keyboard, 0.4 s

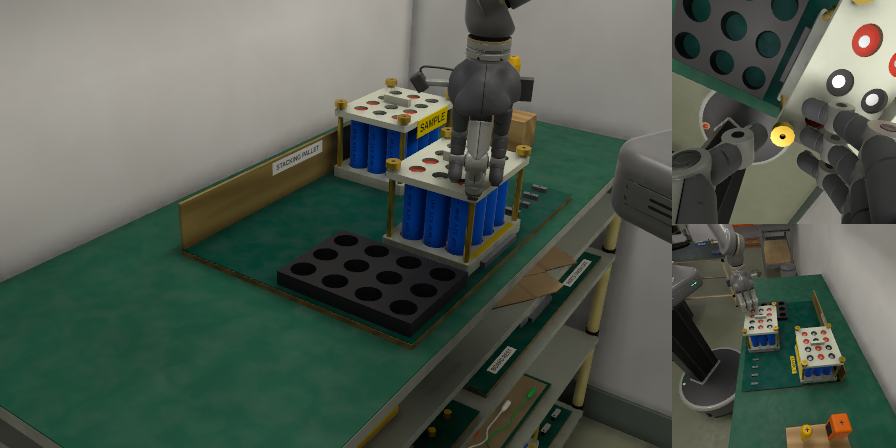R 211 449 1040, 0 100 0, 20 0 98, 31, tips 0 -29 176, 30 25 178, 0 26 178, -30 26 178. Base. Camera 623, 1 45 89, 100 -2 0

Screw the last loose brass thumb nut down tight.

> a1 q51
